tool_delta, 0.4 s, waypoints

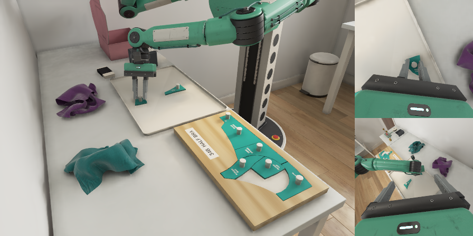R -133 119 1085, -4 64 -77, -99 7 10, 110. L -156 470 850, -7 92 -39, -99 0 16, 24. Base. Camera 501, -2 56 83, 100 3 0

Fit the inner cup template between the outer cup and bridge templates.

R500500500501499500500 L499500502501499501497 B500500500
